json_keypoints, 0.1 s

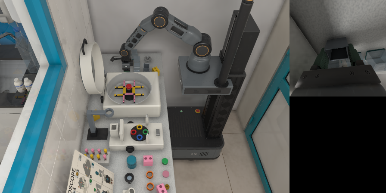R 544 -74 45, 0 0 -100, -1 -100 0, 55. Base. Camera 417 1229 1228, 0 -67 -75, -100 0 0
{"arm": {"points": [544.4, -74.1, 165.1, 544.5, -36.6, 45.1, 544.0, -111.7, 45.1]}, "base": [0.0, 0.0, 0.000]}

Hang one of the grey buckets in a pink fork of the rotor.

{"arm": {"points": [544.4, -74.1, 174.0, 544.5, -41.5, 54.0, 544.1, -106.8, 54.0]}}
